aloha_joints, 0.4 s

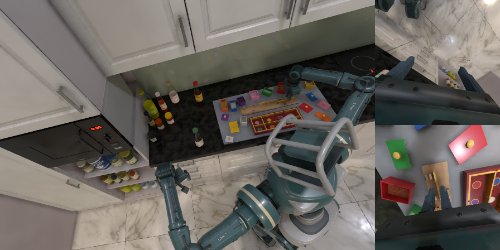R joints -33 106 29 100 103 -83 -47, 405 -450 61, 0 0 -100, -90 43 0, 14. L joints 5 111 14 108 117 -101 23, 336 421 204, 0 0 -100, 0 100 0, 110. Torso joints 269. Base. Camera -18 378 1118, 55 -17 -82, -57 -80 -21
[0.092, 1.938, 0.249, 1.890, 2.034, -1.762, 0.394, 1.00, -0.572, 1.850, 0.509, 1.754, 1.793, -1.453, -0.815, 0.13, 0.269, 0.000, 0.000, 0.000]

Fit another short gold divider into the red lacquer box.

[0.092, 1.938, 0.249, 1.890, 2.034, -1.762, 0.394, 1.00, -0.608, 1.848, 0.491, 1.764, 1.775, -1.401, -0.808, 0.01, 0.269, 0.000, 0.000, 0.000]
